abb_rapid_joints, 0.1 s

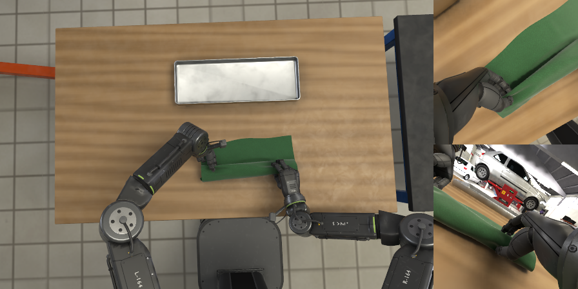R joints 64 43 -117 118 -24 -70 124, 464 -97 884, 44 23 -87, 89 -1 45, 23, tips 12 21 104, 22 56 106, 6 57 106, -8 34 51, -17 33 46. L joints 82 25 -114 68 114 -69 44, 477 110 893, -81 -22 -55, -56 1 83, 2, tips 13 -33 102, 19 -47 104, 5 -48 104, -9 -36 47, -18 -35 43. Torso joints 801. Base. Camera 473 90 1939, 8 0 -100, -4 -100 -1
T_ROB_R: MoveAbsJ [63.6,42.8,-117.5,117.9,-23.8,-70.4,124.1], vmax, fine, tool0;
T_ROB_R: g_MoveTo 22.7;
T_ROB_R: Set_thumb [12.1,21.3,104.5];
T_ROB_R: Set_index [21.6,55.8,106.2];
T_ROB_R: Set_middle [5.7,57.3,106.0];
T_ROB_R: Set_ring [-8.2,33.6,51.4];
T_ROB_R: Set_little [-17.4,33.4,46.3];
T_ROB_L: MoveAbsJ [81.7,25.4,-114.0,68.4,114.3,-69.0,43.7], vmax, fine, tool0;
T_ROB_L: g_MoveTo 2.1;
T_ROB_L: Set_thumb [13.3,-32.8,102.4];
T_ROB_L: Set_index [19.5,-47.4,104.3];
T_ROB_L: Set_middle [4.9,-47.7,103.7];
T_ROB_L: Set_ring [-8.5,-36.2,47.2];
T_ROB_L: Set_little [-18.3,-35.0,42.5];
Set_torso [800.6];
Set_base [0.0,0.0,0.0];

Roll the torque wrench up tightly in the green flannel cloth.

T_ROB_R: MoveAbsJ [63.6,42.7,-117.6,117.8,-23.8,-70.3,124.2], vmax, fine, tool0;
T_ROB_R: g_MoveTo 8.1;
T_ROB_R: Set_thumb [15.1,46.3,95.5];
T_ROB_R: Set_index [17.6,39.7,101.2];
T_ROB_R: Set_middle [4.6,42.3,100.0];
T_ROB_R: Set_ring [-8.2,33.6,49.4];
T_ROB_R: Set_little [-17.5,33.4,44.8];
T_ROB_L: MoveAbsJ [82.4,25.7,-113.8,68.5,114.0,-68.9,43.6], vmax, fine, tool0;
T_ROB_L: g_MoveTo 14.9;
T_ROB_L: Set_thumb [12.3,-22.8,103.4];
T_ROB_L: Set_index [19.5,-55.4,105.3];
T_ROB_L: Set_middle [4.9,-55.7,104.7];
T_ROB_L: Set_ring [-8.5,-34.2,49.2];
T_ROB_L: Set_little [-17.3,-34.0,45.5];
Set_base [-0.1,0.1,0.0];
